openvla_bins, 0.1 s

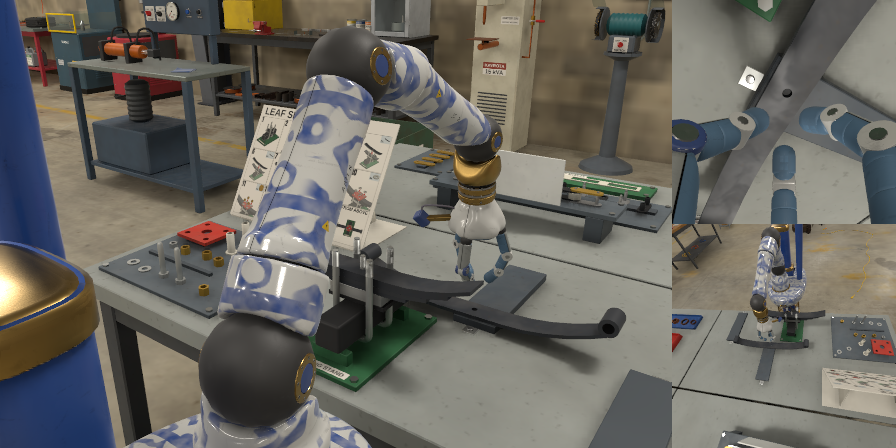R 242 88 1066, 10 88 47, 59 -43 68, 26, tips 0 -21 146, 18 11 147, -18 10 146. Base. Camera 1441, -2 -93 -38

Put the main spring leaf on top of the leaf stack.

128 127 128 128 120 125 59 128 123 128 132 130 128 124 130 128 128 128 128
